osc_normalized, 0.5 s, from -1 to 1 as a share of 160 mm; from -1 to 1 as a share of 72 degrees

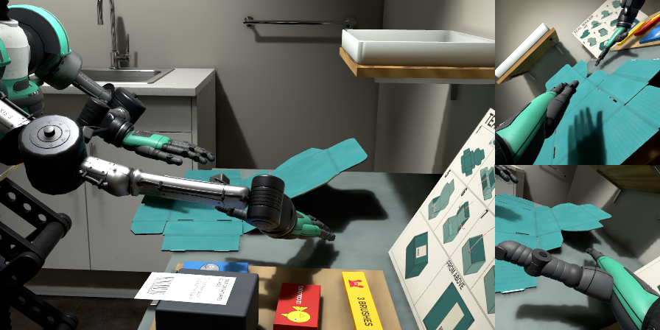R 641 -274 792, -8 32 -94, 59 78 21, 96, tips 122 1 32, 26 143 97, 4 153 102, -18 144 98, -40 123 85. L 416 -11 850, 39 -5 -92, -91 17 -39, 30, tips 57 -103 75, 27 -143 97, 4 -153 101, -18 -145 97, -40 -123 85. Base. Camera 576 -1307 1245, 1 97 -26, 100 0 1

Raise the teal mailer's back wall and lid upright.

[0.000, 0.000, 0.000, 0.000, 0.000, 0.000, -1.00, 0.000, 0.000, 0.000, 0.000, 0.000, 0.000, 0.000, 0.000, 0.000, 0.000, 0.000, 0.000, 0.000, 0.000, 0.000, 0.000, 0.000, 0.000, 0.000, 0.000, 0.000, 0.39, 0.000, 0.000, 0.000, 0.000, 0.000, 0.000, 0.000, 0.000, 0.000, 0.000, 0.000, 0.000, 0.000, 0.000, 0.000, 0.046, -0.026, 0.009]
